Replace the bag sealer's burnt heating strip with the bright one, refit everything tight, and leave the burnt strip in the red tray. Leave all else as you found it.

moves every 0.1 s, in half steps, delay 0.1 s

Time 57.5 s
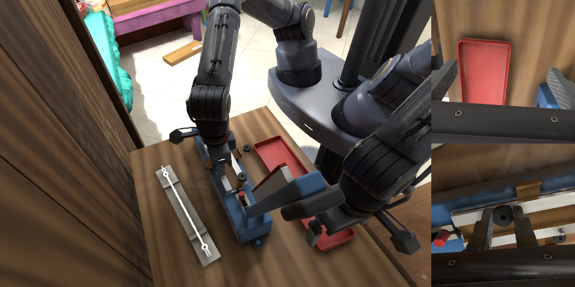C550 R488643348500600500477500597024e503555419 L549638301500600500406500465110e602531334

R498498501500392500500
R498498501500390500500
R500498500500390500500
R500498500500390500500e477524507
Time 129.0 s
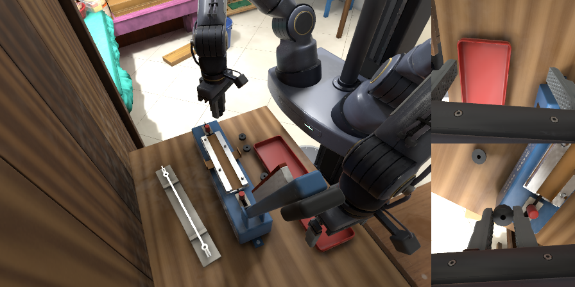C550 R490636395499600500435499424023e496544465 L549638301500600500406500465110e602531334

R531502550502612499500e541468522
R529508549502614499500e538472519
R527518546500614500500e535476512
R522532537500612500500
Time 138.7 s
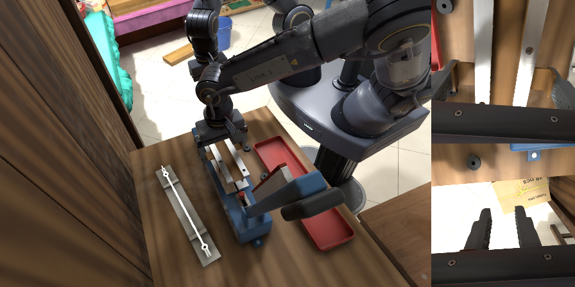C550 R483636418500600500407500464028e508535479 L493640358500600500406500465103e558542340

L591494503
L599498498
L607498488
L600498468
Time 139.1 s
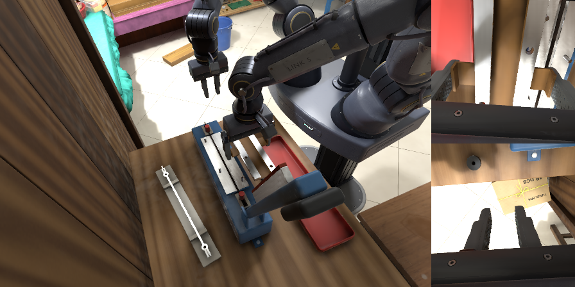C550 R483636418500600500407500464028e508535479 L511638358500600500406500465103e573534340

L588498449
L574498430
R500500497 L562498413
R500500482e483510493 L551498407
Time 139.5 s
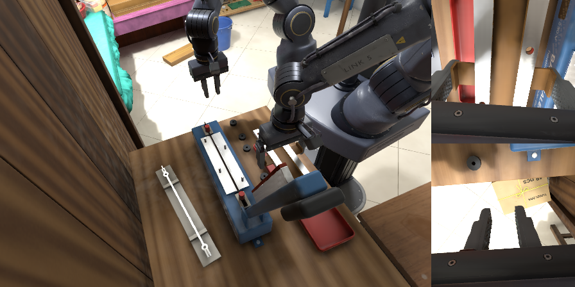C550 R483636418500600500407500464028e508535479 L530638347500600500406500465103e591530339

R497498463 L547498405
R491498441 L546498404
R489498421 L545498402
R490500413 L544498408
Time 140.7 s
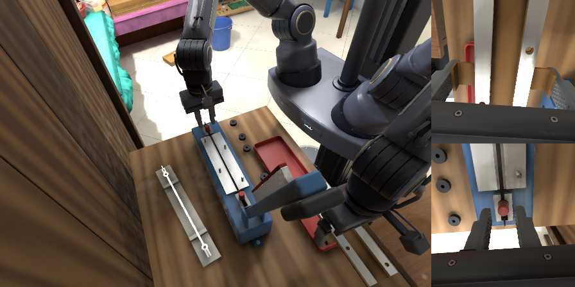C550 R479640387500600500407500464028e494547456 L552638301500600500406500465103e603531336

hold
L501498502
hold
R501498504
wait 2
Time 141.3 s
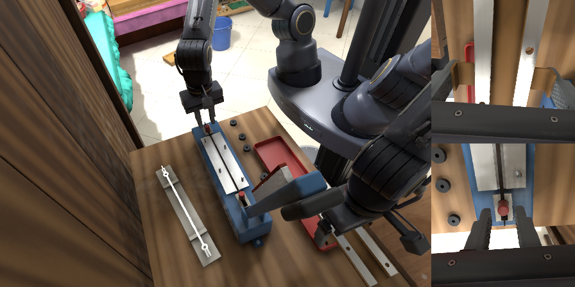C550 R479640388500600500407500464028e494547457 L552638301500600500406500465103e603531336

hold
R501514502
R501528502
R500528503
R500520503
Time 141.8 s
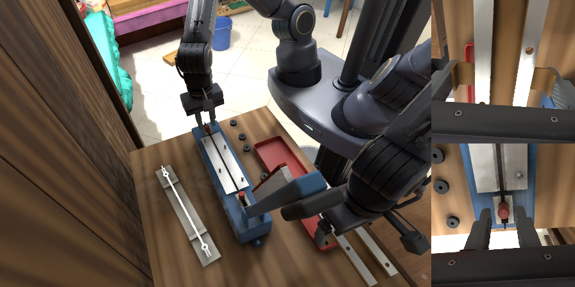C550 R479643388500600500407500464028e493548456 L552638301500600500406500465103e603531336

R501510502
hold
hold
R501498502500500500472
hold
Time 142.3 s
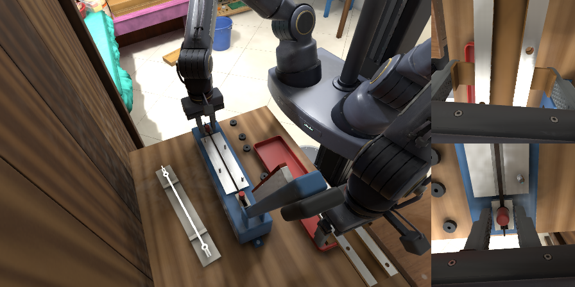C550 R479646388500600500407500464028e492549455 L552638301500600500406500465103e603531336

hold
hold
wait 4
R500494503
R500490503
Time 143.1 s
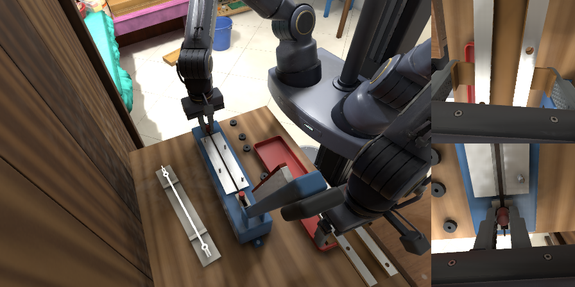C550 R479646388500600500407500464014e492549455 L552638301500600500406500465103e603531336

R500484503
R500478503
R501470502
R501480502
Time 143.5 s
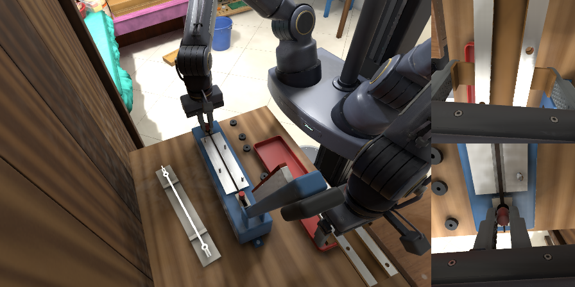C550 R479643388500600500407500464014e492548456 L552638301500600500406500465103e603531336

R501480502
R501478502
R501484502
hold
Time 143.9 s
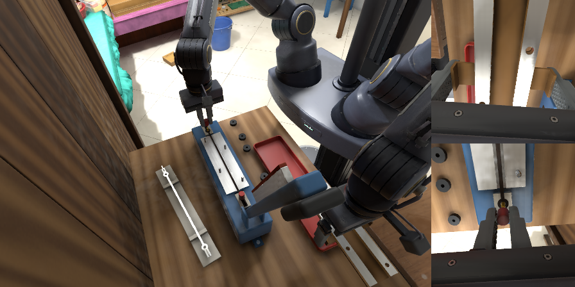C550 R479639388500600500407500464014e494546457 L552638301500600500406500465103e603531336

hold
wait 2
R513500491
R526500478
R538500461
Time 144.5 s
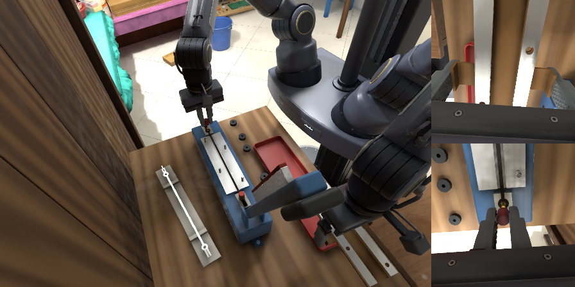C550 R479638387500600500407500464014e494546456 L552638301500600500406500465103e603531336

R541502456e498510464
R535516467497500500500
R521530482
R510530494
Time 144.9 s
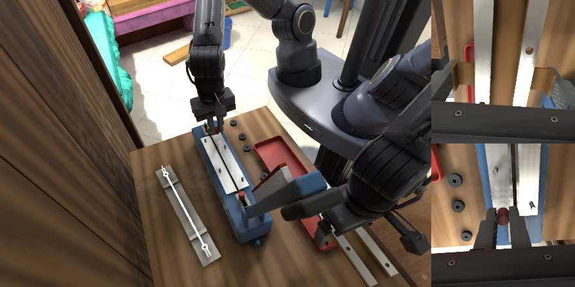C550 R487640378500600500407500464014e494548449 L552638301500600500406500465103e603531336

R503522500500500500514
R500512503
hold
hold
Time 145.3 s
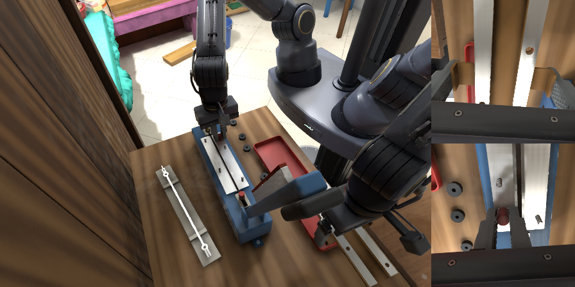C550 R488646377500600500407500464014e493550446 L552638301500600500406500465103e603531336

hold
hold
hold
hold
R501480502
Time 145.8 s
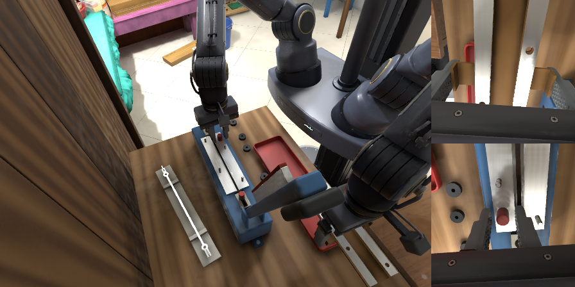C550 R488646377500600500407500464028e493550447 L552638301500600500406500465103e603531336

R502464499
R508464482
R514476461
R520486432
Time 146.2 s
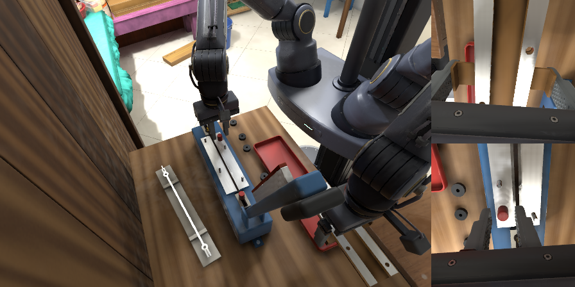C550 R489639374500600500407500464028e494548447 L552638301500600500406500465103e603531336

R526496411
R527500404
R529500403
R529498403
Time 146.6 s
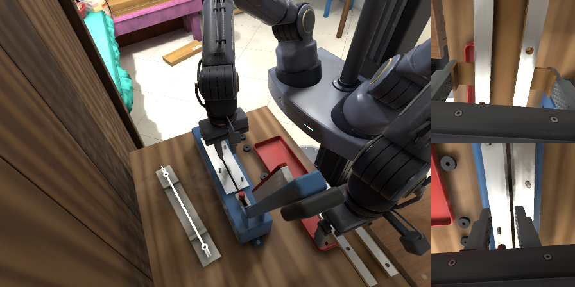C550 R494639355500600500407500464028e496553431 L552638301500600500406500465103e603531336

R529498403
R526498411498502501500e531550420
R522502428
R516516449
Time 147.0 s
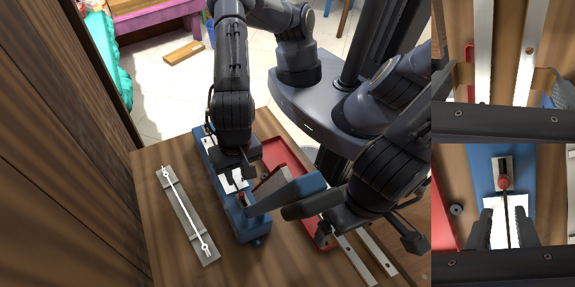C550 R499639336500600500406500465028e503563413 L552638301500600500406500465103e603531336

R509528471
R504530489
R502526499
R500512503
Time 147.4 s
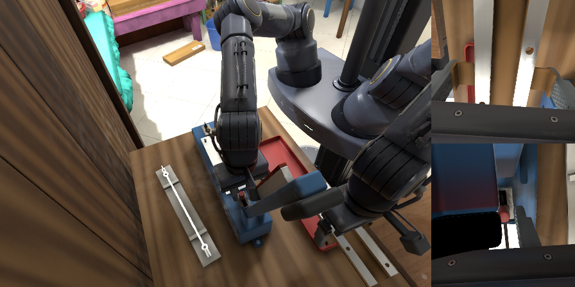C550 R502644328500600500406500465028e506570405 L552638301500600500406500465103e603531336

hold
hold
R500498503500500500472
hold
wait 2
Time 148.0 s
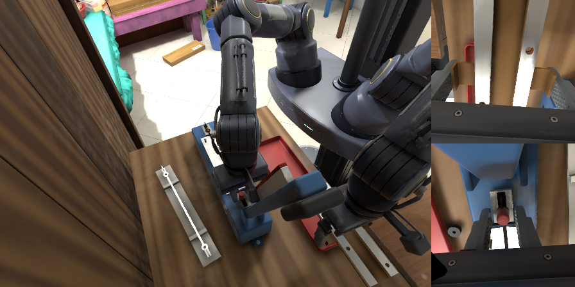C550 R502646328500600500406500465028e506570405 L552638301500600500406500465103e603531336

hold
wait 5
R501494502
R501490502
R501484502
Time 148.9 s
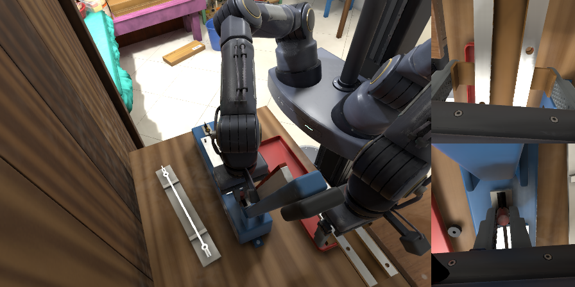C550 R502646328500600500406500465014e506570405 L552638301500600500406500465103e603531336

R501478502
R503472503
R501480504
R500480503
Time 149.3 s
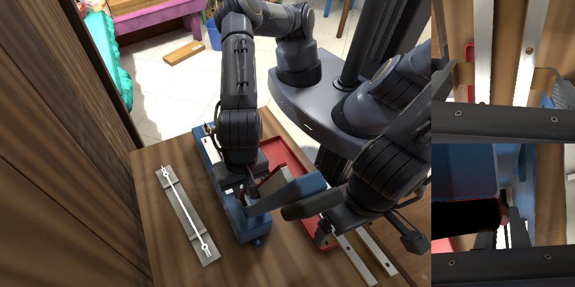C550 R502642328500600500406500465014e507569405 L552638301500600500406500465103e603531336

R501478502
R503486503
hold
hold
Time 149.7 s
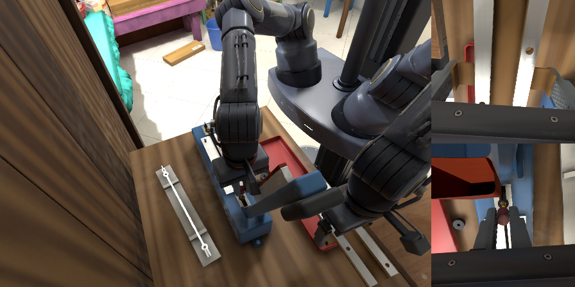C550 R502639328500600500406500465014e507568406 L552638301500600500406500465103e603531336

hold
R489498515
R475498530
R463498543
R459502547
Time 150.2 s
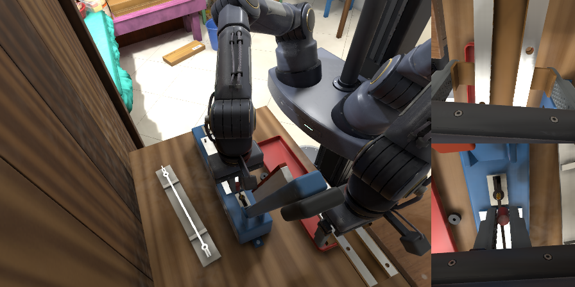C550 R499639331500600500406500465014e505566408 L552638301500600500406500465103e603531336

R469516538
R481528524
R492528512
R497524505500500500514
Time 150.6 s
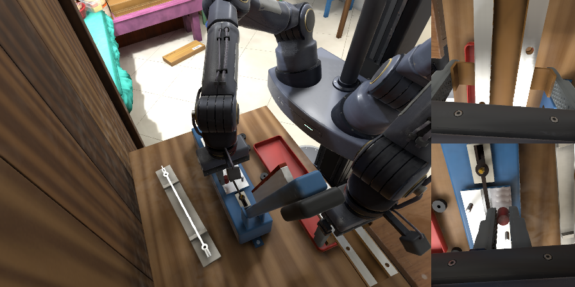C550 R492642338500600500406500465014e500565414 L552638301500600500406500465103e603531336

R500512503
hold
hold
hold
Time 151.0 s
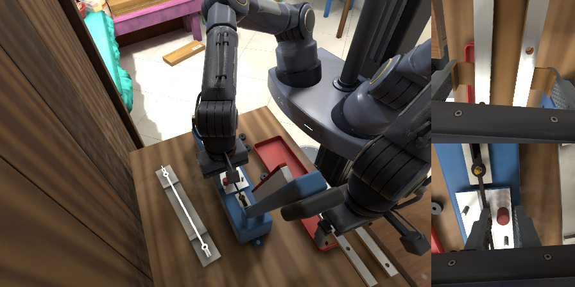C550 R492646339500600500406500465028e499566414 L552638301500600500406500465103e603531336

hold
R501482502
R501466504
R497462521
R490472540500500500497e484478536
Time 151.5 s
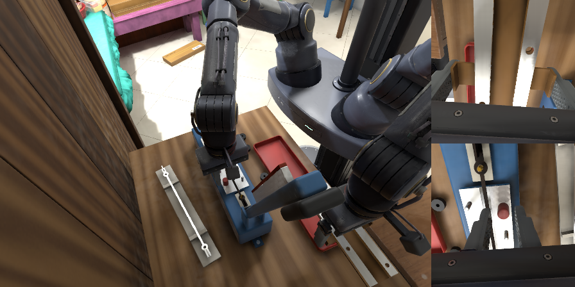C550 R492641339500600500406500465028e500564415 L552638301500600500406500465103e603531336

R482486564497500500500e471474560
R478494584495500497500
R476498593488500495500
R476498593482500492500
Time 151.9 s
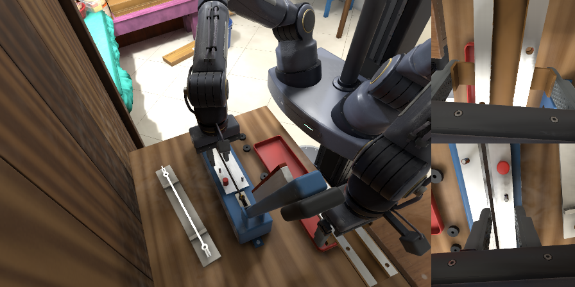C550 R488639351500600498406500465028e495558428 L552638301500600500406500465103e603531336

R475498596475500490497
R477498592471498488500
R477496589471498488497
R477496589475500490500
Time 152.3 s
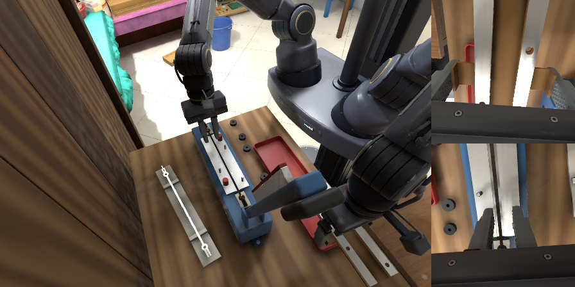C550 R483638371507598480407499464022e490551455 L552638301500600500406500465103e603531336

R479498579482500492500
R481502570486500493500
R487516549490500495500
R494532527
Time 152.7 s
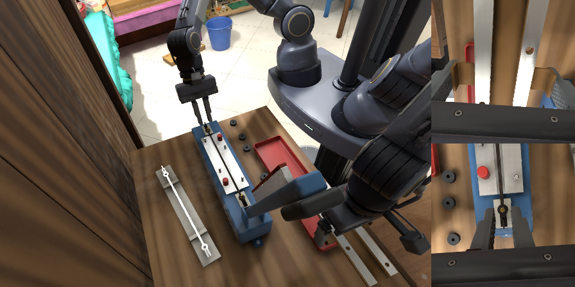C550 R478639390513592464406500465019e491550477 L552638301500600500406500465103e603531336

R499532511
R501524504 L501498502
R501512502
R501504502
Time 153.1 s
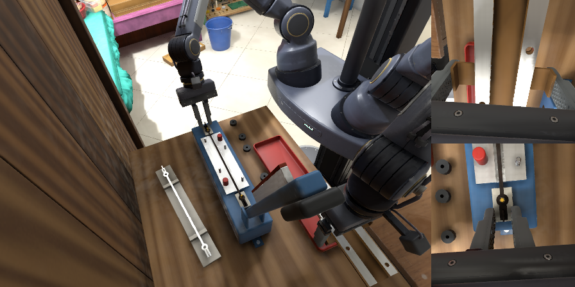C550 R477645392514592464407500464019e489553479 L552638301500600500406500465103e603531336

hold
R501498502500500500497
hold
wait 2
R501498502500500500497
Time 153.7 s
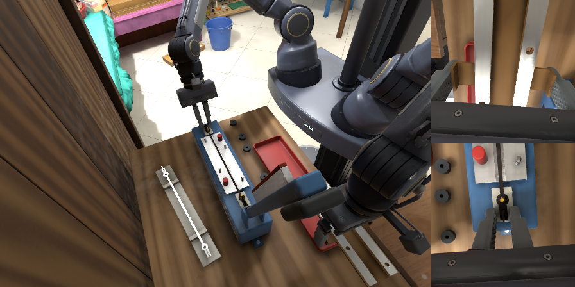C550 R477645392514592464407500464016e489553479 L552638301500600500406500465103e603531336

hold
R501500502500500500497
hold
R501498502498500501497
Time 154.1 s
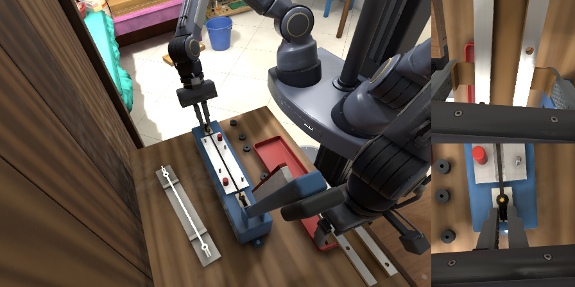C550 R477645392514592464407500464010e489553479 L552638301500600500406500465103e603531336

hold
R501498502500500500497
hold
hold
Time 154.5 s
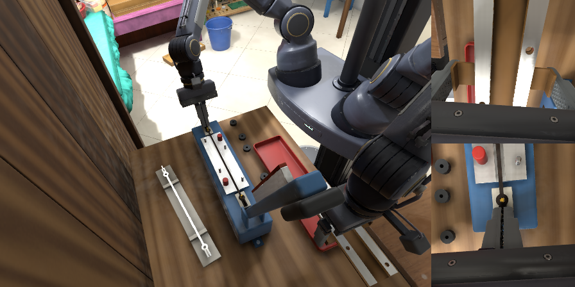C550 R477645392514592463407500464001e489553479 L552638301500600500406500465103e603531336

R501488502
R501476502e504496507
R501464502
R501460502
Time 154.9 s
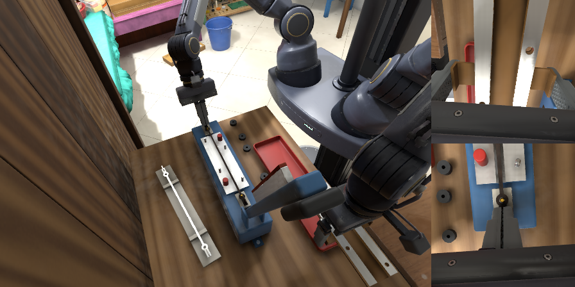C550 R477643392514592464407500464001e490552480 L552638301500600500406500465103e603531336

R501464502
R501472502
R501486502
R501494502
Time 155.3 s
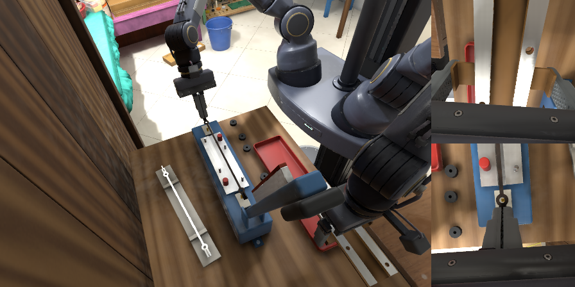C550 R477635392514592464407500464001e492550481 L552638301500600500406500465103e603531336

hold
hold
R518498508
R537500515
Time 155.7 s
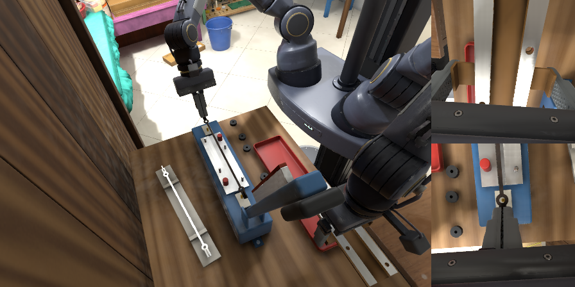C550 R478635392514592464407500464001e492549481 L552638301500600500406500465103e603531336

R561502521
R576506526
R589520528
R593536524
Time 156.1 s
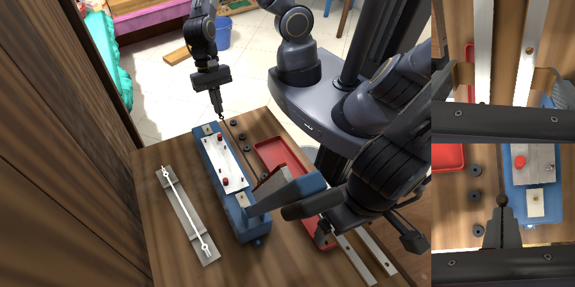C550 R491636396514592463407500465001e498544484 L552638301500600500406500465103e603531336

R590548511
R585554497
R581548474
R577536454
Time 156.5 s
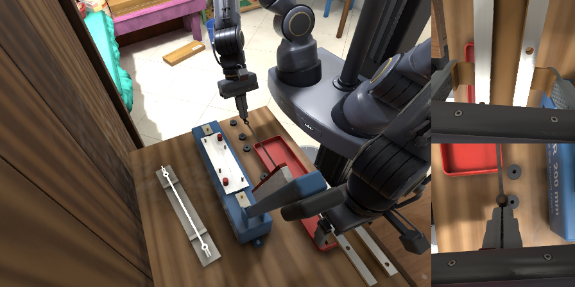C550 R510647397514592464406500465001e501541479 L552638301500600500406500465103e603531336

R566524442
R558516439
R547510445e515498417
R538510456e516500433
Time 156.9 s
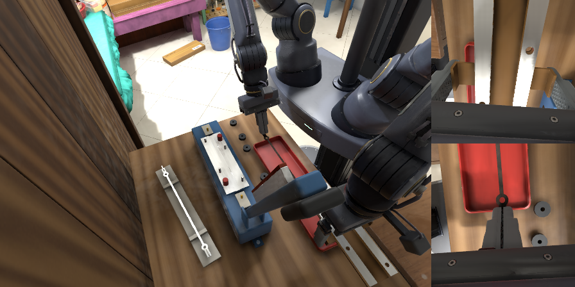C550 R523652386514592464407500464001e501539458 L552638301500600500406500465103e603531336

R523512472e512502453
R512514487e506504468
R505508496e502504485
Re500502494
